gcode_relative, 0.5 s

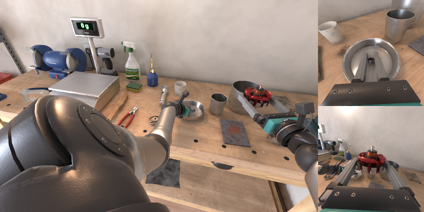R 539 281 263, 42 91 2, 91 -42 0, 78. L 537 554 29, 82 27 -51, 32 -95 1, 19. Camera 55 75 551, 40 69 -61, 86 -51 0

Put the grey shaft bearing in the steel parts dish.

T1 G91 G1 X0.0 Y0.0 Z0.0 A0.0 B0.0 C0.0 S67.9
T2 G91 G1 X-0.1 Y0.6 Z6.0 A0.0 B0.0 C0.0 S33.4
